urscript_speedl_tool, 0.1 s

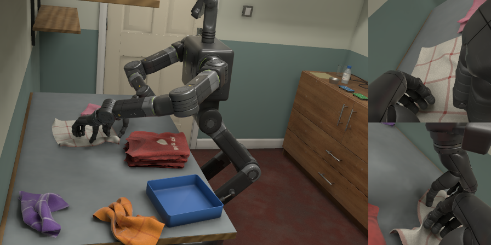R -207 756 1516, -22 97 -15, -81 -26 -53, 39, tips 16 17 125, 21 72 125, 4 72 125, -12 72 121, -28 74 109. L -313 762 1474, -15 98 11, 79 18 -59, 42, tips 15 -18 124, 21 -75 125, 4 -75 125, -12 -76 121, -27 -76 109. Base. Camera 784, 5 40 92, 99 -13 0

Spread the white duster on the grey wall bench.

speedl(in_tool([-0.003, 0.015, -0.050, 0.00, 0.00, 0.00]), a=5) # right
rq_move(180) # right
set_thumb([0.000, 0.074, -0.016]) # right
set_index([-0.001, -0.032, -0.005]) # right
set_middle([0.000, -0.009, -0.005]) # right
set_ring([0.000, -0.015, 0.000]) # right
set_little([0.000, -0.011, 0.000]) # right
speedl(in_tool([0.003, -0.002, -0.023, 0.00, 0.00, 0.00]), a=5) # left
rq_move(154) # left
set_thumb([-0.002, -0.029, -0.004]) # left
set_index([0.000, 0.032, 0.001]) # left
set_middle([0.004, 0.050, 0.000]) # left
set_ring([0.000, 0.025, 0.001]) # left
set_little([0.000, 0.012, 0.001]) # left
set_base([0.000, 0.000, 0.00])
